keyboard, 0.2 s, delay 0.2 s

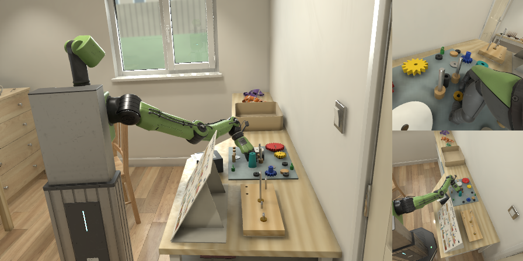R 254 732 1596, 33 94 8, 24 0 -97, 20, tips 17 23 106, 17 71 108, 6 43 74, -10 40 66. Base. Camera 737, -2 32 95, 100 6 0

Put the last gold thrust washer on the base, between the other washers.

> x7 thumb 1 5 0 index 1 -4 0
